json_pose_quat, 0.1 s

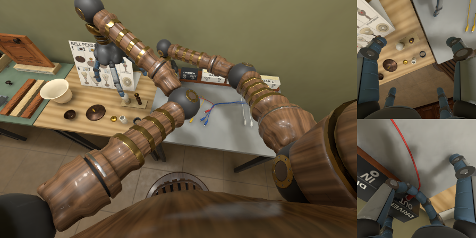R 824 -77 41, 16 -5 -99, 32 95 0, 0, tips 0 -9 164, 116 0 176, 0 10 164, -122 0 174. L 657 165 287, 0 0 -100, 0 -100 0, 195, tips 0 110 179, 110 0 179, 0 -110 179, -110 0 179. Base. Camera 103 -14 798, 47 -8 -88, -18 -98 0
{"right": {"position": [0.824, -0.077, 0.041], "rotation": [0.081, 0.163, 0.983, -0.013], "gripper": 0.000, "thumb": [0.000, -0.009, 0.164], "index": [0.116, 0.000, 0.176], "middle": [0.000, 0.010, 0.164], "ring": [-0.122, 0.000, 0.174]}, "left": {"position": [0.657, 0.165, 0.287], "rotation": [0.001, -1.000, 0.000, 0.001], "gripper": 0.195, "thumb": [0.000, 0.110, 0.179], "index": [0.110, 0.000, 0.179], "middle": [0.000, -0.110, 0.179], "ring": [-0.110, 0.000, 0.179]}, "base": [0.000, 0.000, 0.000]}

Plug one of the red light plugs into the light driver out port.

{"right": {"position": [0.823, -0.076, 0.042], "rotation": [0.082, 0.163, 0.983, -0.013], "gripper": 0.008, "thumb": [0.000, -0.017, 0.163], "index": [0.135, 0.000, 0.166], "middle": [0.000, 0.017, 0.163], "ring": [-0.141, 0.000, 0.162]}}
